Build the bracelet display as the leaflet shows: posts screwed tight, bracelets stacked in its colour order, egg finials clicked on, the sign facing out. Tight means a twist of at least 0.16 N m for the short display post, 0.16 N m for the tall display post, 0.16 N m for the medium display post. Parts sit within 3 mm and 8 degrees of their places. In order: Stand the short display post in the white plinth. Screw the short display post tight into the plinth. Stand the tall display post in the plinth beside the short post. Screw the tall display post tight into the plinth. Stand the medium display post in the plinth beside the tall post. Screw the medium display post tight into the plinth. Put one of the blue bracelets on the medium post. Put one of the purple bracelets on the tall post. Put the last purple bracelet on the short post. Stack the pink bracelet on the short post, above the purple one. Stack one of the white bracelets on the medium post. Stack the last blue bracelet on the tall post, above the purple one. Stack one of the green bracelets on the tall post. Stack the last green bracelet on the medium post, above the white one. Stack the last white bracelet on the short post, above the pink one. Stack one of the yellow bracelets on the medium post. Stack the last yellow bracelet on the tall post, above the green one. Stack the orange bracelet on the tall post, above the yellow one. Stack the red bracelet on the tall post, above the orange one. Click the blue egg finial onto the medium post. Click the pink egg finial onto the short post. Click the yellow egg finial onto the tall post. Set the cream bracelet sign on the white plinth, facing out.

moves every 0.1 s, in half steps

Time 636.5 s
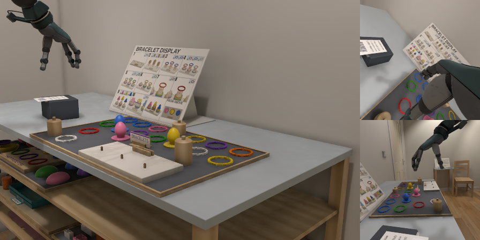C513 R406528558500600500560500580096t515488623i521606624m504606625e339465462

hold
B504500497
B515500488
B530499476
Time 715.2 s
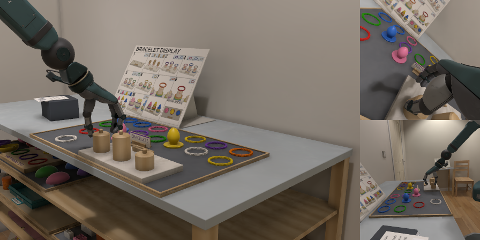C513 R448566502500600499581500559046t519517624i523578625m506578625e372456442

R446500466500500500500t497500500
R479500469500504500500t497496500
R519500479500508502500
R538502472498512502500t499497500
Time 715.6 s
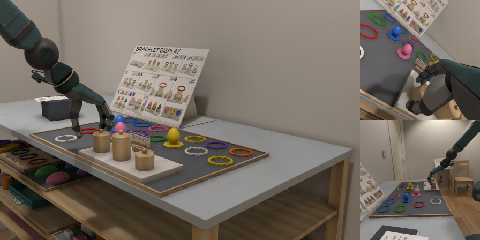C513 R443566497501600500582500558049t516517624i523578625m508583626e367456438

R537502454500516502500m498493499
R519500444500516500500m498491499
R503500443500514500500m499491499
R510502460500510500500i498491500
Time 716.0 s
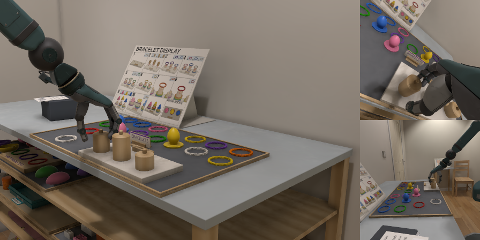C513 R448566488500600500587500549053t516515624i525589625m506577625e366456437

R528502487498506500500i499486500m501500500
R546500519498500500500i499487500m501503501
R551500540500496500500i500496500m501503500
R524500539500494500500i500502500m500502500
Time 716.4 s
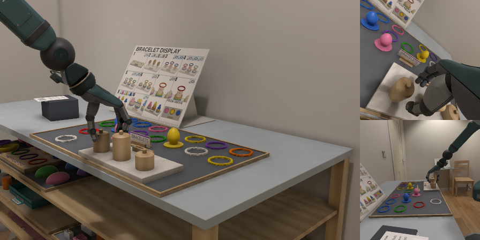C513 R456566491500600500588500548046t516515624i523574625m507577625e373457441

R488500526500492500500
R469498523500490498500
R471500533500490500500t506504501
R484500541502490500500t508506501
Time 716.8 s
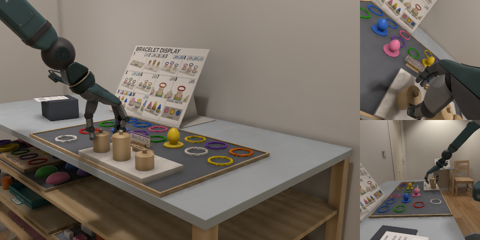C513 R451566496500600499584501554054t510509624i523578625m506578625e373457442

R499500545502492500500t508509501
R489498530500492500500t506513500
R463498510500492500500t502514499
R447500484t500509499
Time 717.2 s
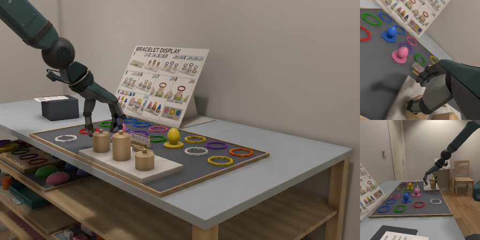C513 R448566502500600499580500559045t519518624i523578625m506578625e372456442

R446500466t497499500
R489502467495498497500t496495500
R545502477489494492500
R554506485484486490500
